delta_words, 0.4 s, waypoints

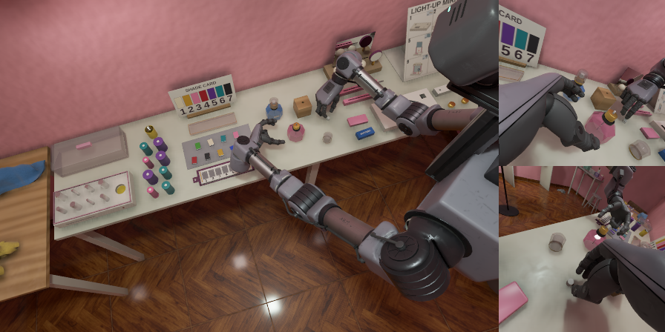R 232 1109 771, 7 99 -10, -83 0 -56, 22, tips 15 29 125, 22 66 126, 5 65 125, -11 40 66, -27 37 60. L 17 1069 660, 84 47 29, 33 0 -95, 81, tips 15 1 124, 25 -95 126, 5 -94 125, -11 -40 66, -27 -38 59. Base. Camera 1148, -8 90 43, 100 9 0

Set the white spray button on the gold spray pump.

R right 6 down 22 near 9 close 11t500506500i499493500m500495500r500500500l500500500 L right 0 close 1t500500500i500500500m500500500r500500500l500500500 B500500500
